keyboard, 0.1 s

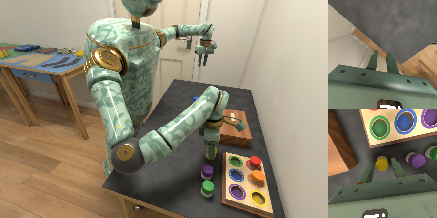R 183 456 403, 15 99 -6, -29 -1 -96, 49. L 257 349 1044, -1 100 1, -98 -1 -21, 24. Base. Camera 1298, 1 56 83, 100 -1 0

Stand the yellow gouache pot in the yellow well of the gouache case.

-
